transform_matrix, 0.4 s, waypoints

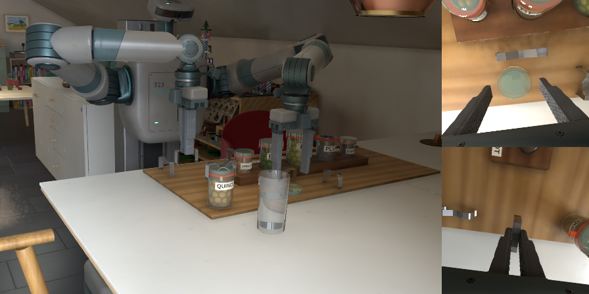R 555 -162 865, 0 0 -100, 100 0 0, 13. L 700 70 816, -1 1 -100, -4 100 1, 87. Base. Camera 1633 -708 1171, -83 50 -24, 51 86 3
right matrix: -0.004 1.000 0.000 0.555 1.000 0.004 0.002 -0.162 0.002 0.000 -1.000 0.865; gripper: 0.013
left matrix: -0.999 -0.041 -0.010 0.700 -0.041 0.999 0.006 0.070 0.010 0.006 -1.000 0.816; gripper: 0.087
base: 0.000 0.000 0.000

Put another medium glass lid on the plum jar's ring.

right matrix: -0.003 1.000 0.000 0.554 1.000 0.003 0.002 -0.162 0.002 0.000 -1.000 0.865; gripper: 0.000
left matrix: -0.999 -0.041 -0.002 0.704 -0.041 0.999 0.003 0.069 0.002 0.003 -1.000 0.774
